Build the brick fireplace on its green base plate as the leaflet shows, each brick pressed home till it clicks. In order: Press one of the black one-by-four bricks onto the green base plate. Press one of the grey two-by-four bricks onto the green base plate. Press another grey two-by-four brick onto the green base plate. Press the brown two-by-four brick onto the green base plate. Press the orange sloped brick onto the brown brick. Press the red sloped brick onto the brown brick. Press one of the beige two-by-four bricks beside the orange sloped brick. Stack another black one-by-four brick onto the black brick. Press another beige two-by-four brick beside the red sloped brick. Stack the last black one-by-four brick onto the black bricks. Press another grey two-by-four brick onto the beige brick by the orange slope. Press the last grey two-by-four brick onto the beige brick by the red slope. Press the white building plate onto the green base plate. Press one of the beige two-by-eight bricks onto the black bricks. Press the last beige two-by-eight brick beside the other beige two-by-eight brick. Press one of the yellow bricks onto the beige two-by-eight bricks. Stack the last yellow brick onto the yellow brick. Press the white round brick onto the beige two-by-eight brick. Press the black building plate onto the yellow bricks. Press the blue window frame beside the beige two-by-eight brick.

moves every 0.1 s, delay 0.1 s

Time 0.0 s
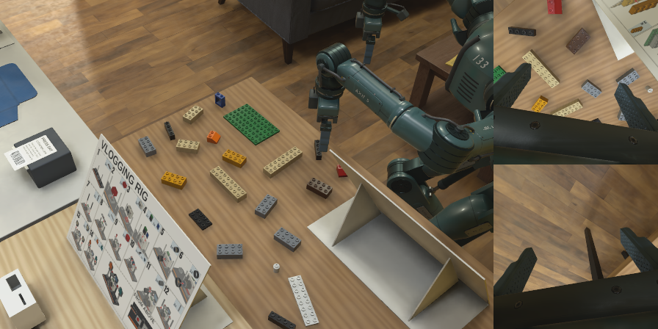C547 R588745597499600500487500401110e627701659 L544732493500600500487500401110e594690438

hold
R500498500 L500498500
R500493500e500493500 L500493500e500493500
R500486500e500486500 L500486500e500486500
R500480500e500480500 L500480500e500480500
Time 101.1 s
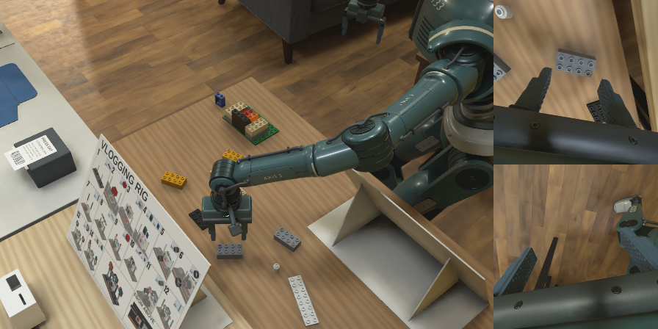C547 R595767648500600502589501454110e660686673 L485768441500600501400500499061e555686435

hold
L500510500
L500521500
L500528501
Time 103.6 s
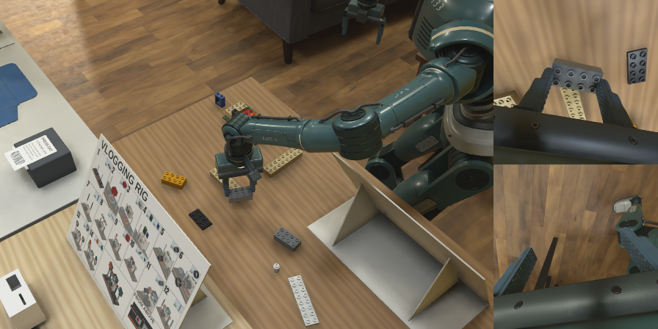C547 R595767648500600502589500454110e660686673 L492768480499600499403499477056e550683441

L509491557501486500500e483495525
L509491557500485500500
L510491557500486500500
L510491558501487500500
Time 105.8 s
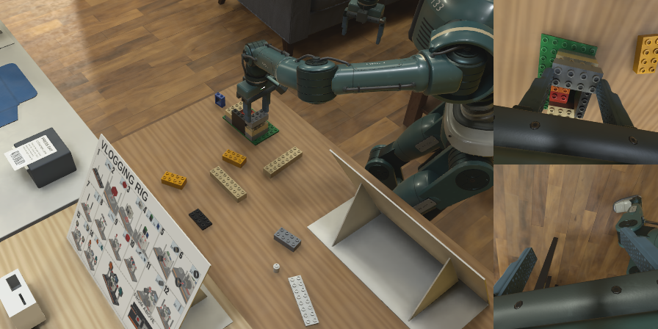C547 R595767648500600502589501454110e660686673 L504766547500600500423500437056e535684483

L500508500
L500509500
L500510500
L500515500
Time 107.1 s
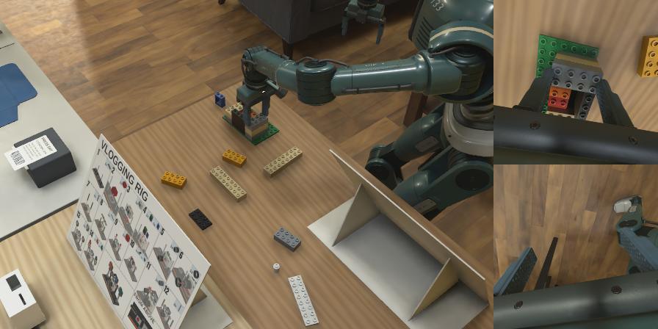C547 R595767648500600502589501454110e660686673 L504770547500600500423500437056e535686484

L500500500
hold
hold
L500499500
L500498499
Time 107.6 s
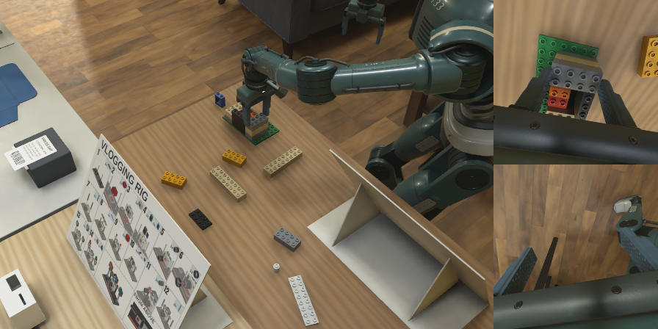C547 R595767648500600502589501454110e660686673 L504770547500600500423500437061e535686485

L501492493500501500500
L503486484500503500500
L506487468500508500500
L509493453500513500500
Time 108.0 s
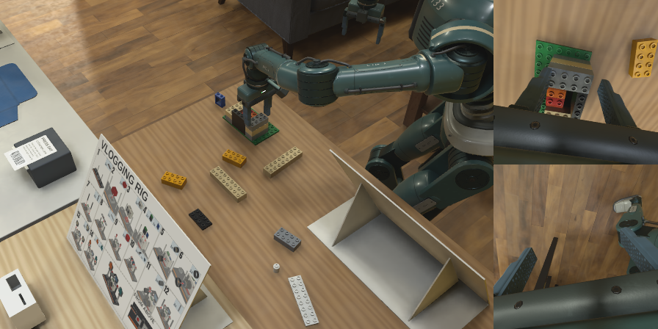C547 R595767648500600502589501454110e660686673 L505766542500600500420500439061e535684481

L510497445500517500500e512492448
L511499443500521499500e516491448
L511500442500525499500e520494450
L511501442500528499500e523496452
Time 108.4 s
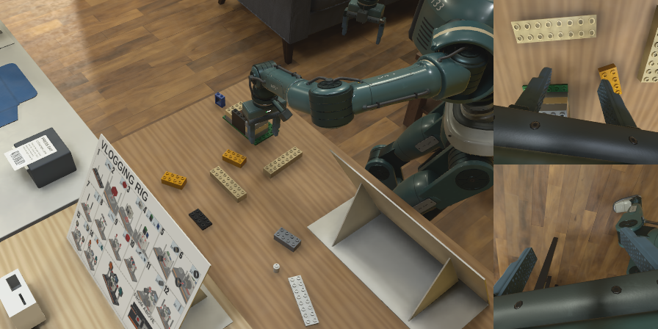C547 R595767648500600501589500454110e660686673 L509764519500600500407500463061e539680460

L511500443500531500500
L512501442499533500500
L511501442499533500500
L511500442499532499500
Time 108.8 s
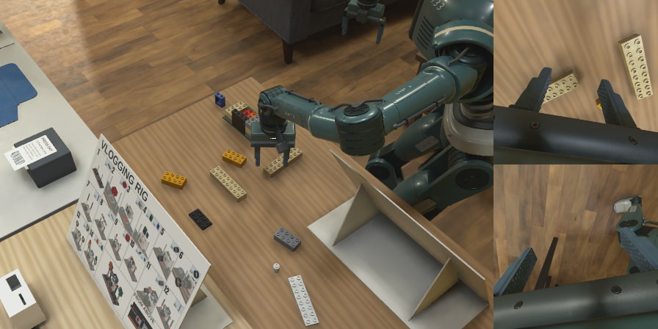C547 R595767648500600502589501454110e660686673 L513764494499600500400499508061e551679440

L511500443500530499500
L511500443500527499500
L511501443500524500500
L511502444500520500500
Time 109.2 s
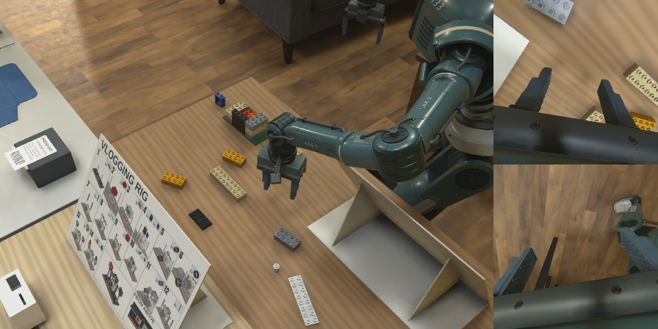C547 R595767648500600501589501454110e660686673 L518764470500600500412500548061e567680424

L510507450499516500500
L507512459499512500500
L504512475
L502508490500502500500
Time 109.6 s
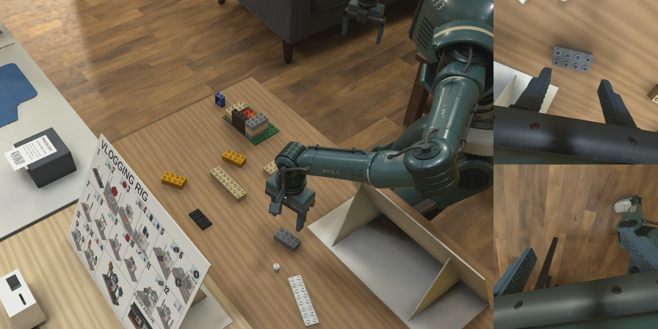C547 R595767648500600502589501454110e660686673 L521768450500600500424500565061e580681417

L500504498
hold
hold
hold
L500509501
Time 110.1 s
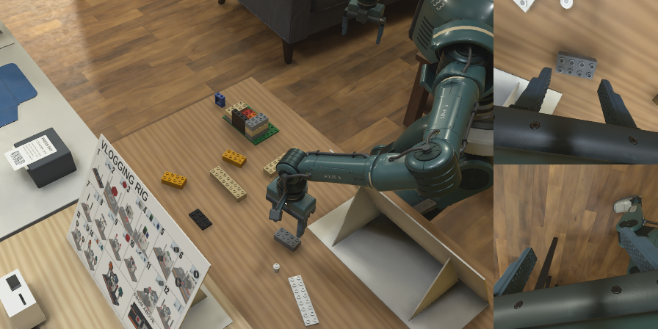C547 R595767648500600502589501454110e660686673 L521769449500600500425500566061e581681416

L500519502
L500525501500499500500
L500525500
L500518500
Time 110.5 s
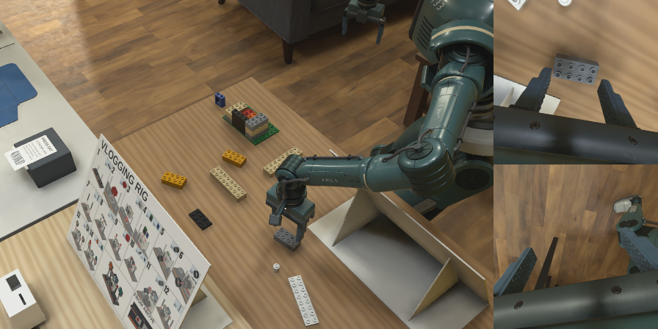C547 R595767648500600502589501454110e660686673 L521776450500600500424500566061e577682418

L500509500
L500503500
L500501500
hold
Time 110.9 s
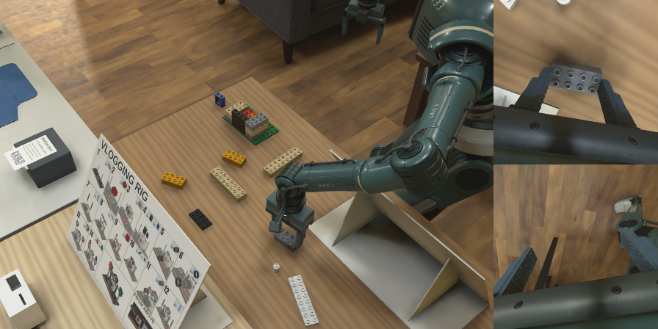C547 R595767648500600502589501454110e660686673 L521781450500600500424500565061e575683419

L500501500500500500485
hold
hold
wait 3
L498493508500498500500
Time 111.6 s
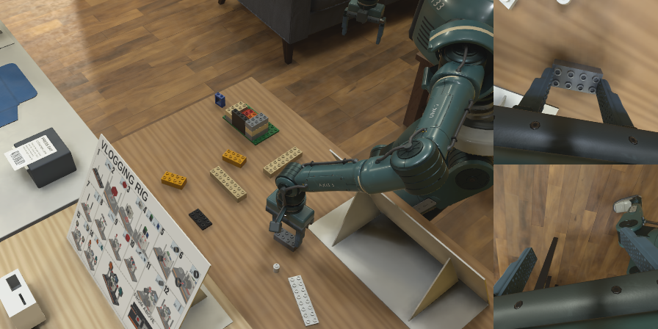C547 R595767648500600502589501454110e660686673 L521781450500600500424499565056e575683419

L494484519500496500500
L489480535500493500500
L486483548500490499500
L483486556500486500500e465498523
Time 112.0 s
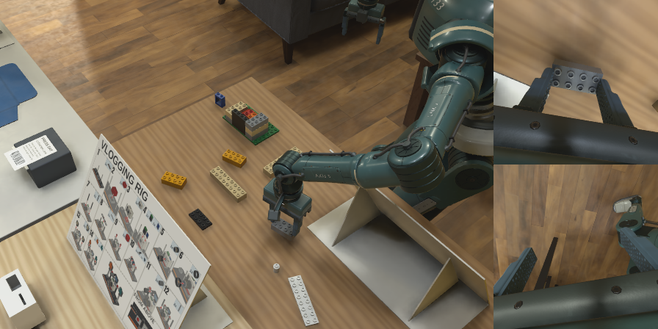C547 R595767648500600502589501454110e660686673 L519776457499600500421499561056e573683420

L483488557500484500500e463497528
L483488557500482500500e464497531
L483488557500480500500e465497534
L483488557500477500500
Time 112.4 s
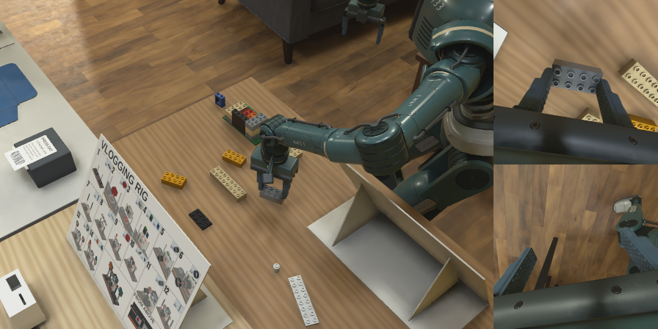C547 R595767648500600502589501454110e660686673 L512770481500600500409500541056e558682432

L483488557500475501500
L483488557500474501500
L484488557501473500500
L484488557501473500500
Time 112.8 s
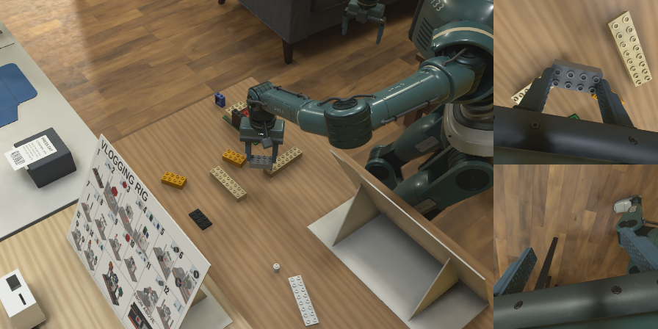C547 R595767648500600502589501454110e660686673 L505765506500600499400500507056e545681448

L483488557500474501500e481498549
L483488557500476501500e482497555
L483488558500478500500
L483489557500480500500
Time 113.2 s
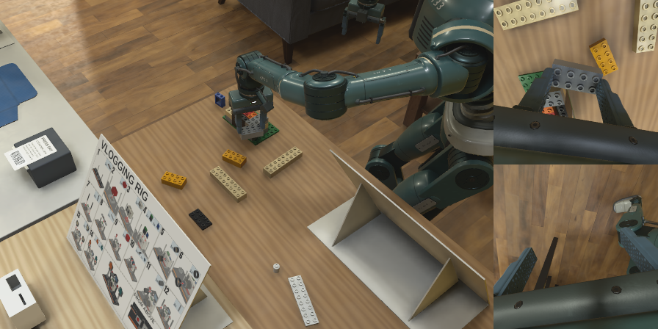C547 R595767648500600502589501454110e660686673 L499760530500600500405500470056e536681470

L483489556501482501500
L484494555501485501500
L485501553500487501500
L489513539500491501500
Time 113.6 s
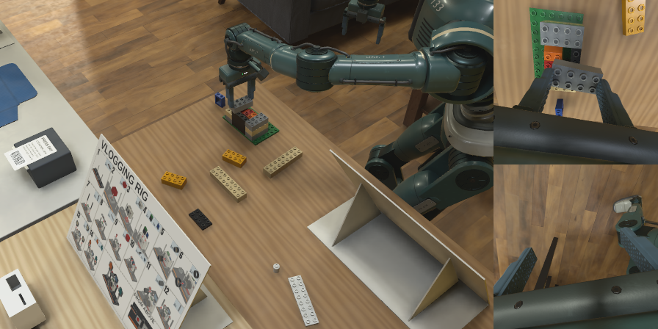C547 R595767648500600502589501454110e660686673 L492756554500600500416500445056e535683495

L493520523500494501500
L495517509
L498508502
L499502500
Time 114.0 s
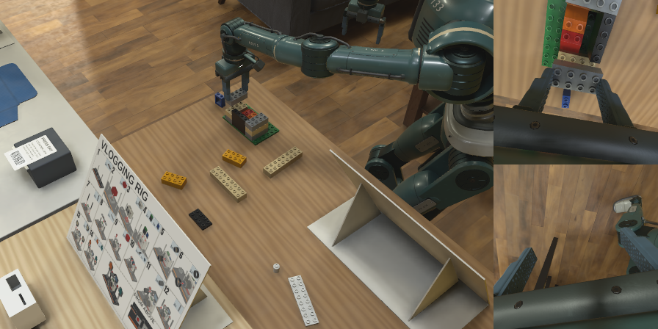C547 R595767648500600502589501454110e660686673 L489762566500600500422500437056e540690513

hold
hold
hold
hold
L501506499
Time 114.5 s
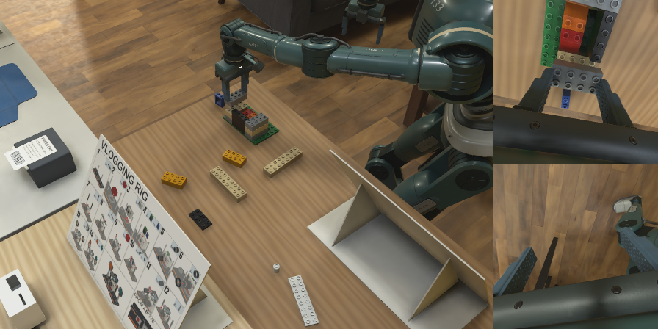C547 R595767648500600502589501454110e660686673 L488762566500600500422500437056e540691513

L501511499
L501512499499500499500
L501509500
L501508500
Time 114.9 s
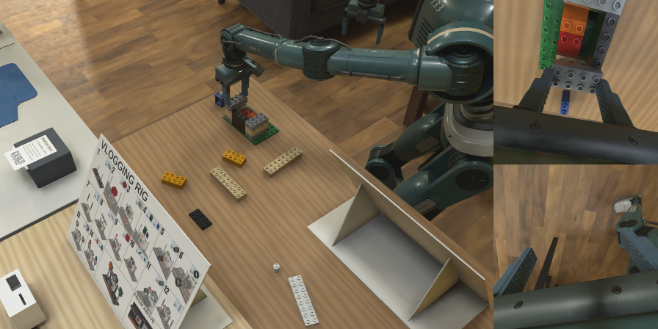C547 R595767648500600502589501454110e660686673 L489766566501600499422500437056e540693514

L500508499
L500508500e503502504
L500510500e504503506
L500515500e506508508
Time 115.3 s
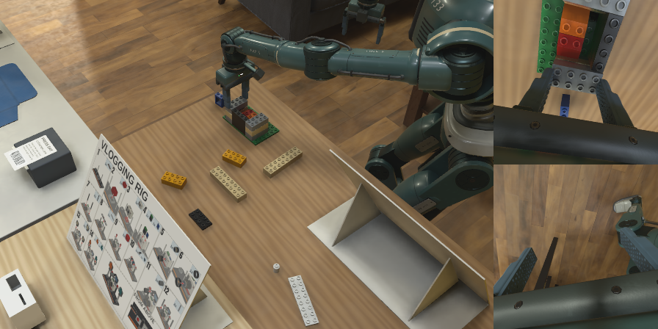C547 R595767648500600502589501454110e660686673 L489769566500600499422500437056e541694516

L500520500e507512509
L500520500e506511506
Le505510503
hold
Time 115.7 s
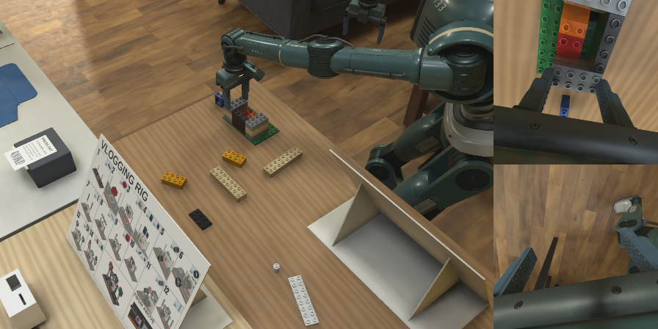C547 R596767647500600502589501454110e660686673 L489770566500600499422500437056e543695519

hold
L501510500
L501502500
L500501500
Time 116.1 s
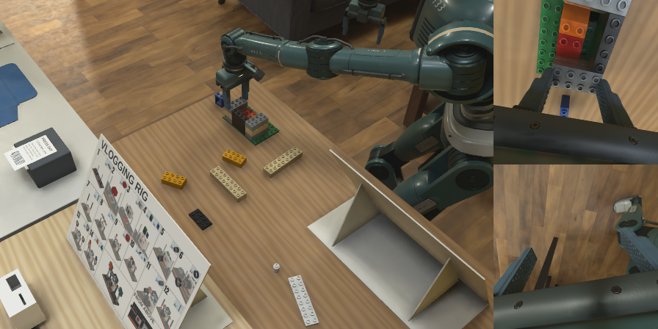C547 R596767648500600502589501454110e660686673 L489770566500600499422500437056e542695518

L500500500500500500510
L501500500500500500505
hold
hold
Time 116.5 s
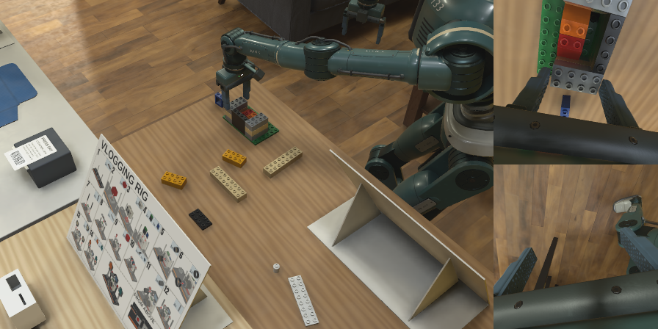C547 R595767648500600502589501454110e660686673 L489770566501600499422500437062e541695516

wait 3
L499499500
L500497499
L502489493
L503481483
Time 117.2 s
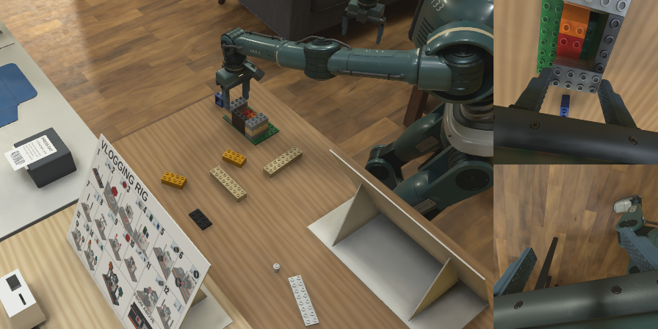C547 R595767648500600502589501454110e660686673 L489769566501600499422500437061e541694516

L507482467500501500500
L512489453500503500469
L515496442500503500500e493483430
L516500439500503500500e500486433
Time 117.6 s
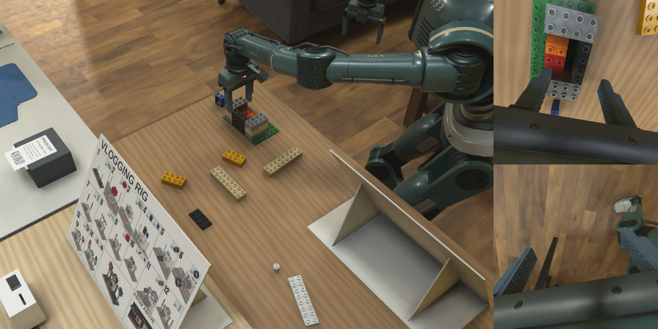C547 R595767648500600501589501454110e660686673 L492763553500600499421499439061e535687495

L516502438500504499500e506490437
L516502438500505499500e511494440
L516503437500505499500e516494442
L516502438500506499500e521495444
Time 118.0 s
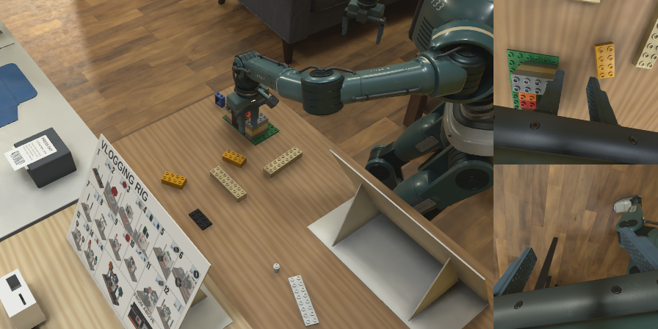C547 R595767648500600501589500454110e660686673 L498763527499600499418499443030e537682468

L516502438500506500500e523496449
L516503438500506500500e528496450
L516502438500506499500
L515502438500507499500
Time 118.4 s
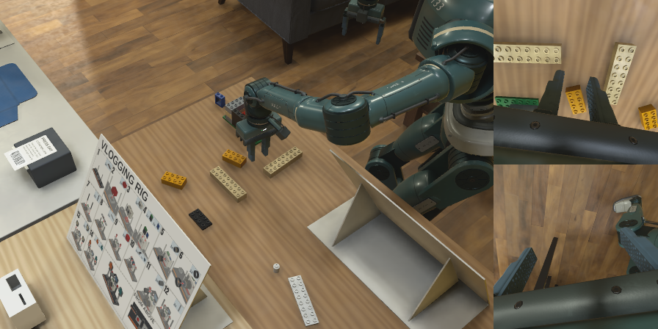C547 R595767648500600501589500454110e660686673 L505764500499600500413499451030e547680445

L516503438499507500500
L516502438499507500500
L516502438500506499500
L516502439500506499500
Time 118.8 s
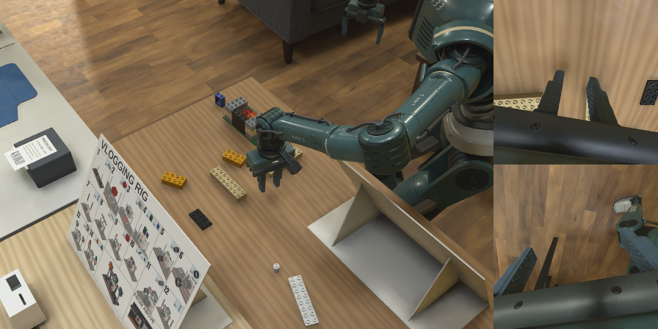C547 R595767648500600501589501454110e660686673 L511764474499600500408499460030e563680427

L516502438499505500500
L516502438499505500500
L516502438500505500500
L515502439500504500500
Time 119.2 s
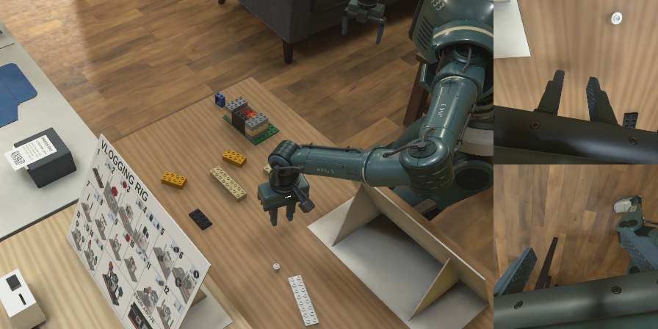C547 R595767648500600501589501454110e660686673 L518765448500600500406499467030e580681417

L516502439500504500500
L515504440500504500500e525502494
L514508445500503500500e517504497
L512513454
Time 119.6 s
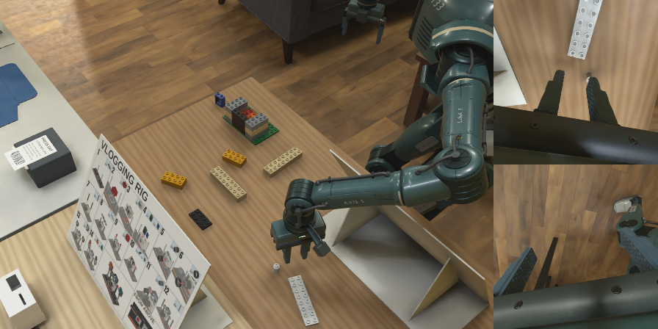C547 R595767648500600501589501454110e660686673 L524766422499600500404500473030e593681412

L507512472499501500500
L503509488
L500504498
hold
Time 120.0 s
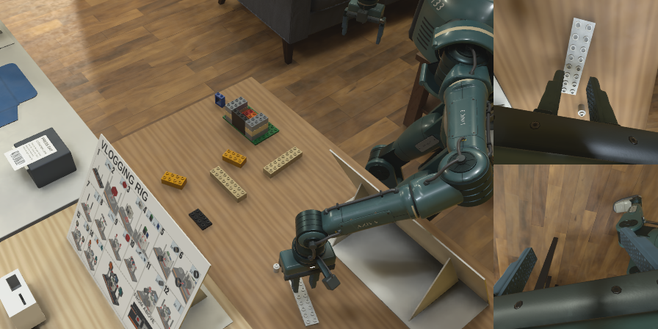C547 R595767648500600502589501454110e660686673 L527771408500600500403500475030e595682412

hold
hold
L501511500
L502521499
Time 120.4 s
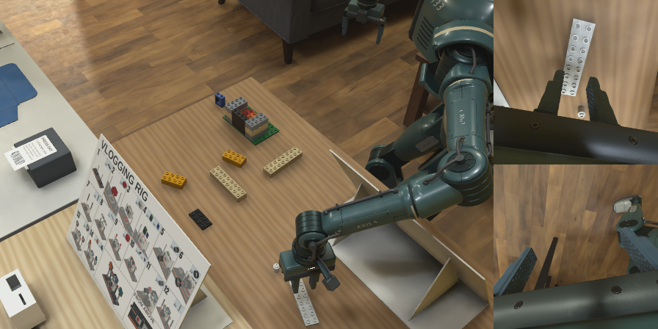C547 R595767648500600502589501454110e660686673 L527772408499600500403499475030e595682412

L501528499
L500527499
L500519500
L501510500
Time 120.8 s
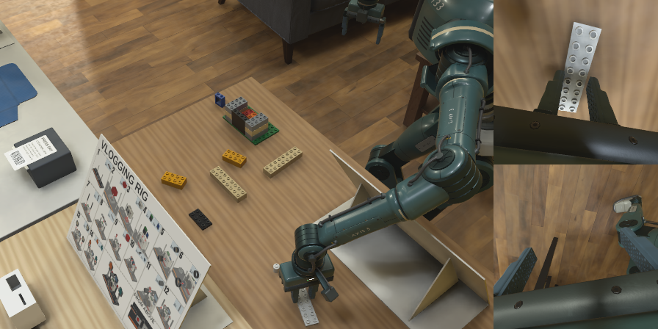C547 R595767648500600502589501454110e660686673 L528783408500600500403500475030e588682413

hold
L500501500
L500501500500500500484
hold
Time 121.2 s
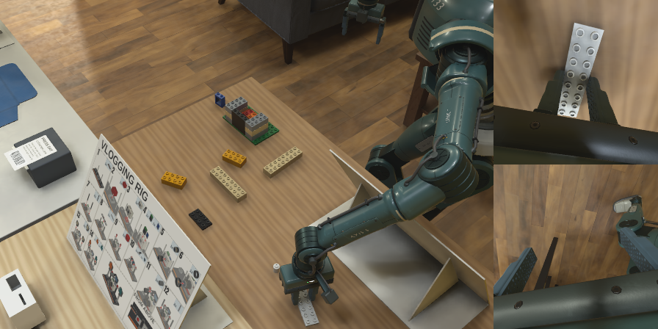C547 R595767648500600502589501454110e660686673 L528784408500600500403499475030e587682414

hold
hold
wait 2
L499488503
L497474509500499500500
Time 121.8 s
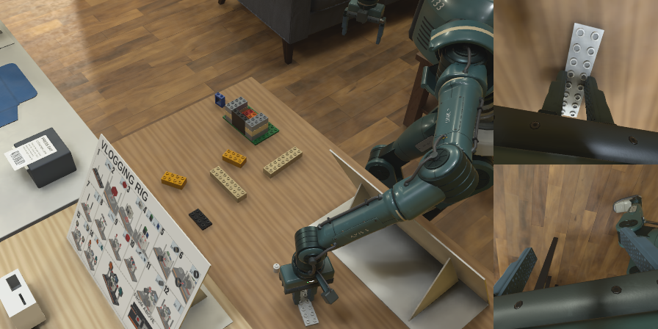C547 R595767648500600502589501454110e660686673 L528784408500600500403500475024e587682414

L493468524500498500500
L489472539500498500500
L485481551500497500500
L484490556500497499500
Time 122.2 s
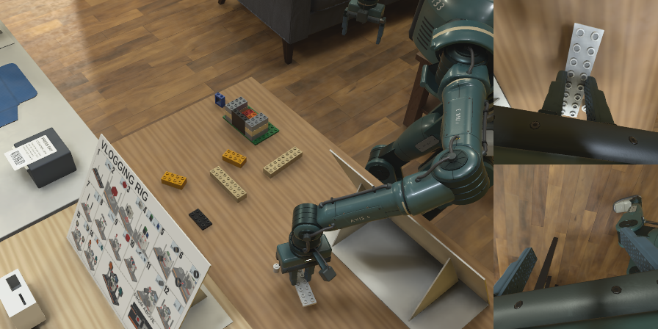C547 R595767648500600502589501454110e660686673 L525773418499600500404499473024e592682412

L484494559500497499500
L484495559501496500500
L484495559501495500500
L484496559501495500500
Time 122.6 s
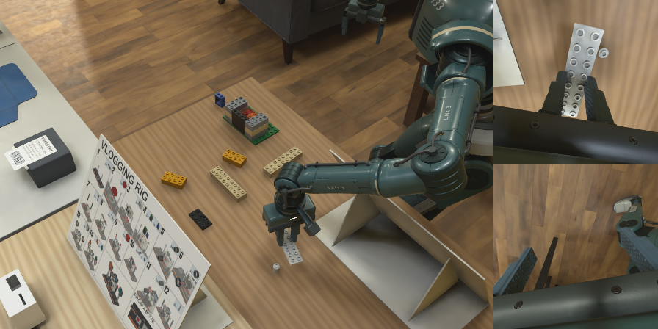C547 R595767648500600502589501454110e660686673 L519769442500600499405500468024e581681416

L484496559500495500500
L485496559500495500500
L485495559500494501500
L486495559500494501500
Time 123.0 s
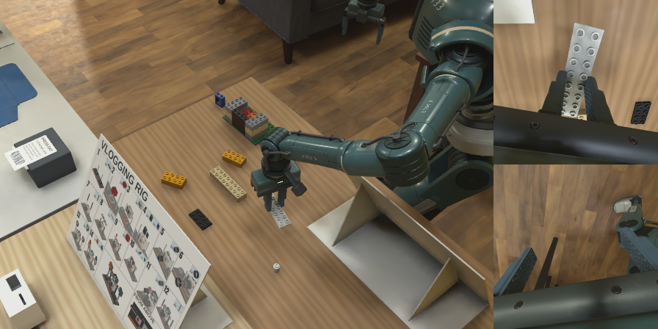C547 R595767648500600502589501454110e660686673 L513767467500600500408500461024e566682424

L490496560501494500500e465499533
L494496560501494500500e468498534
L497495560500494500500e470499537
L500495561500494500500e473500538
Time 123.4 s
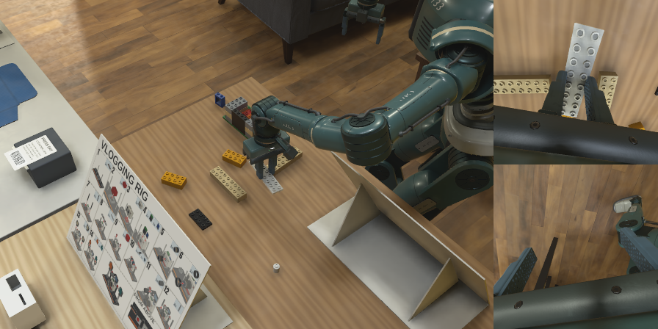C547 R595767648500600502589501454110e660686673 L508766493500600500412500452024e552682438

L501495561501494500500
L502496561501495500500
L502496560500495500500
L502496561500495501500e482502550
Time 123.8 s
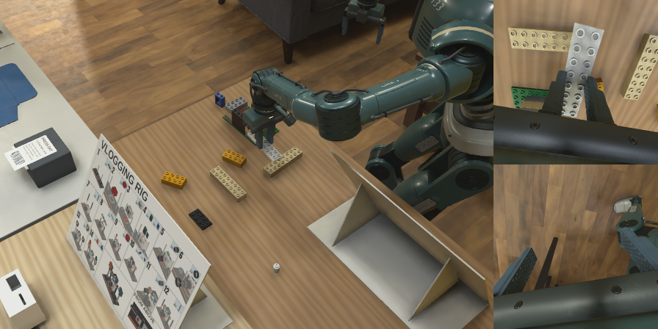C547 R595767648500600502589501454110e660686673 L509764518500600500416500445024e541683455

L503495561500496501500e486500550
L503495561501497500500e489501553
L502498561501497500500
L500502559501497500500
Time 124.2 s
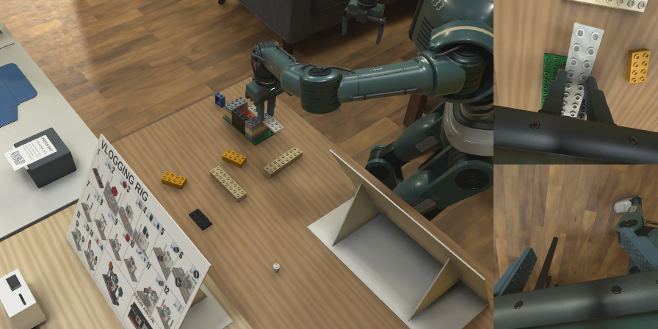C547 R595767648500600502589501454110e660686673 L510762544500600500420500440024e535684477

L499516548500498500500
L496529535500498501500
L494535517
L493533503
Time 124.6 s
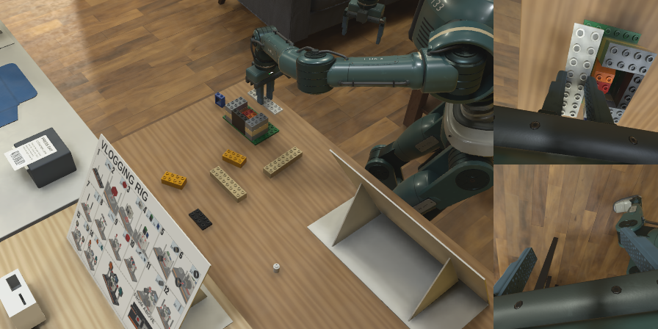C547 R595767648500600502589501454110e660686673 L510768565500600500422500437024e536690498

L495523497
L497510498
hold
hold
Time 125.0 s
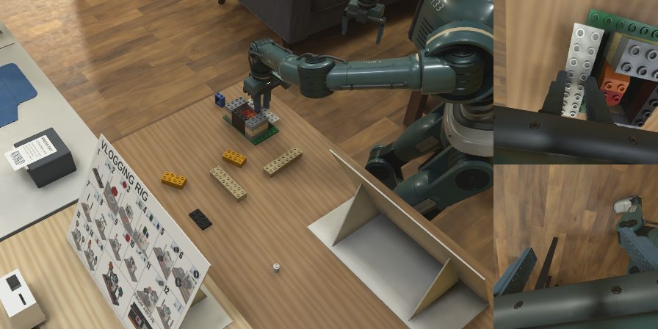C547 R595767648500600502589501454110e660686673 L508777566500600500423500437024e537696502

hold
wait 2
L499505498500501499500e501500502
L498509497
L499510498
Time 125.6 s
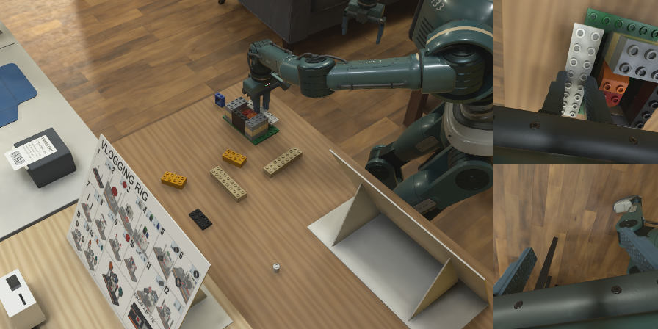C547 R595767648500600502589501454110e660686673 L508778566500600500422500437024e538696502

L500508499
L500505500
hold
L499501500
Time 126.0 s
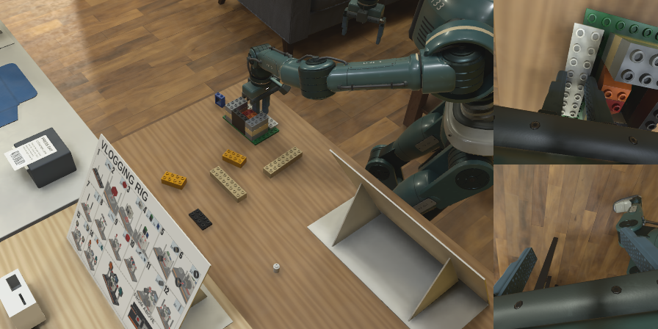C547 R595767648500600502589501454110e660686673 L508781565500600500422500437024e538698503

L500501500500500500510
L500501500501500500505
hold
hold
